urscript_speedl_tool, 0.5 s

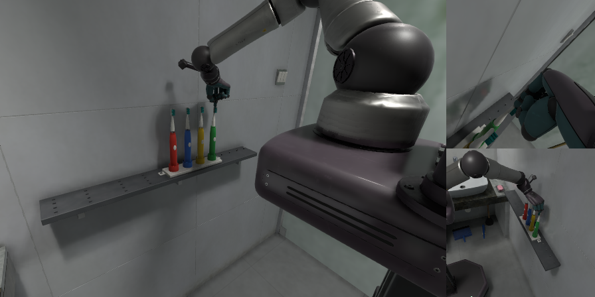R -25 152 883, 2 96 28, 42 -26 87, 0, tips 21 44 80, 17 52 126, 6 43 75, -10 40 66, -22 39 60. Base. Camera 415, 2 37 93, 100 -6 0

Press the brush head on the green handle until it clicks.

speedl(in_tool([0.000, 0.000, 0.000, 0.00, 0.00, 0.00]), a=5)
rq_move(255)
set_thumb([0.000, 0.000, 0.000])
set_index([0.001, -0.006, -0.004])
set_middle([0.000, 0.000, 0.000])
set_ring([0.000, 0.000, 0.000])
set_little([0.000, 0.000, 0.000])
set_base([0.000, 0.000, 0.000])
